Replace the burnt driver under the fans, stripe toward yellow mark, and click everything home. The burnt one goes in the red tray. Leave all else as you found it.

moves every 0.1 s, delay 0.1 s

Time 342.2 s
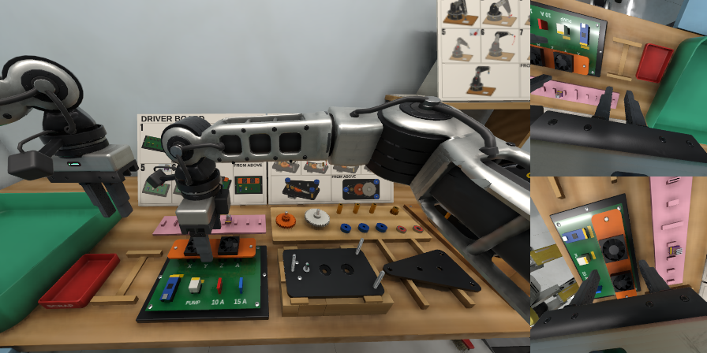C530 R474581313500600500499500600070e546522303 L432561314500600500400500500022e383522264

R500512500
R500506500
hold
hold
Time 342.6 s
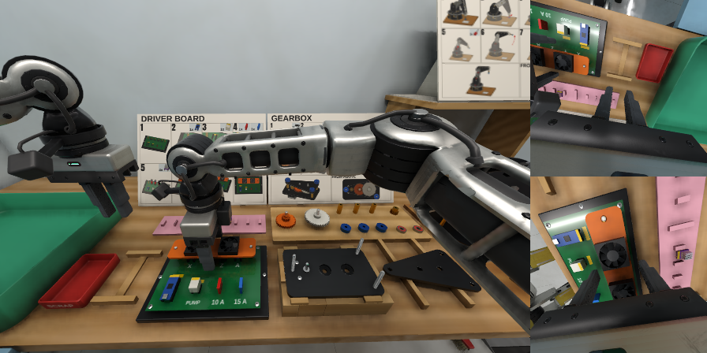C530 R474586313500600500499500600070e546524303 L432561314500600500400500500022e383522264

R500500500500500500460
R500500500500500500460
R500500500500500500460
R500500500500500500490
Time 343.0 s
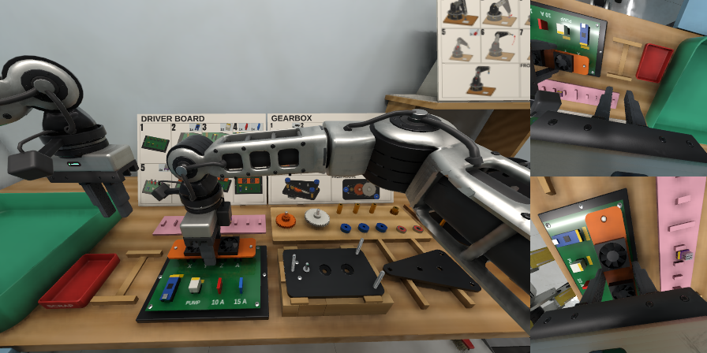C530 R474586313500600500499500600045e546524303 L432561314500600500400500500022e383522264

R500500500500500500490
R500500500500500500490
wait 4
R500495500
R500489500
R501481500
R503474500
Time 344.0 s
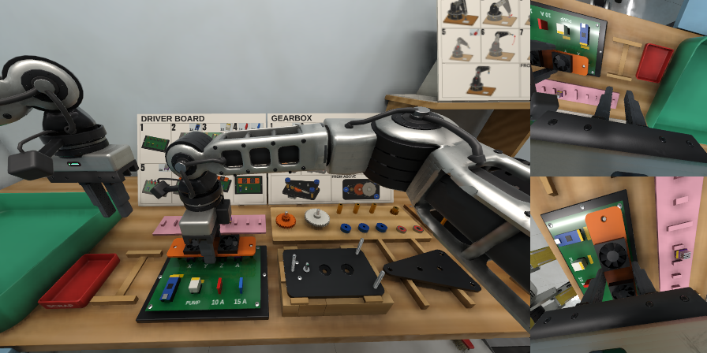C530 R474583313500600500498500600045e546522302 L432561314500600500400500500022e383522264

R513467499
R525464498 L502500500
R537471497 L511501499
R546482496 L522504498
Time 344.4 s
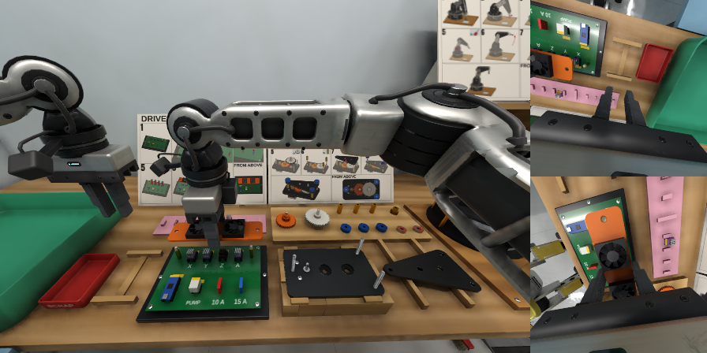C530 R482569312499600500498500600045e556515301 L433561314500600500400500499022e384522265

R551492495 L537507498
R552496495e549497492 L548510497
R552498495e549498488 L552516496500499500500
R552499495 L547521496
